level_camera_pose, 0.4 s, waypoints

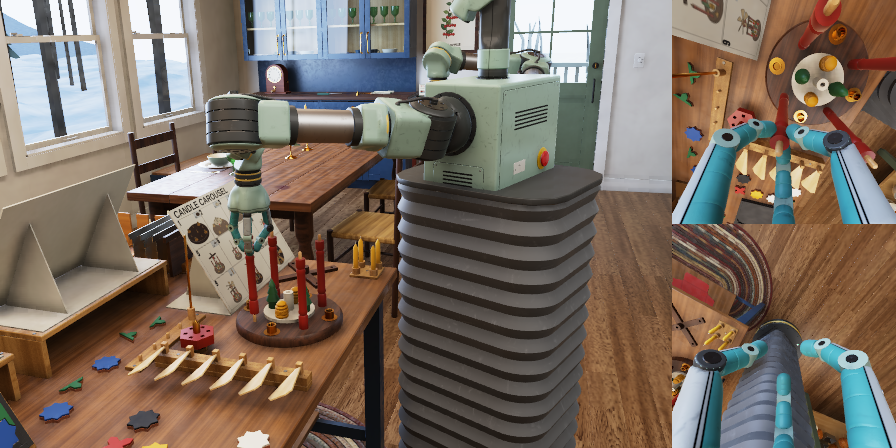R 293 316 1814, 0 100 0, 96 0 -29, 44, tips 0 -30 146, 26 15 147, -26 15 147. L -208 459 1306, -3 100 2, 86 2 51, 15, tips 0 11 146, 16 -9 146, -15 -9 146. Base. Camera 672, -1 30 95, 100 3 0
R573579703500600500596500471044t500500500i500500500m500500500 L448615576497600502586502551015t500500500i500500500m500500500 B500500500

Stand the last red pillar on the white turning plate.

Rt500499500i500500499 L448617576497600502586502551000t500491495i482507490m516507491
